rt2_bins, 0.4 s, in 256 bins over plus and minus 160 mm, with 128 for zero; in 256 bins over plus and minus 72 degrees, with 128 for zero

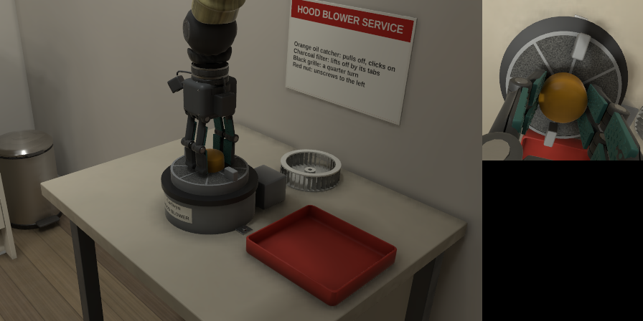R 716 -174 114, 0 0 -100, 97 -26 0, 51. Camera 3 -684 532, 76 47 -44, 54 -84 2

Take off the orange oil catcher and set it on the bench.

0 114 121 153 128 128 128 164
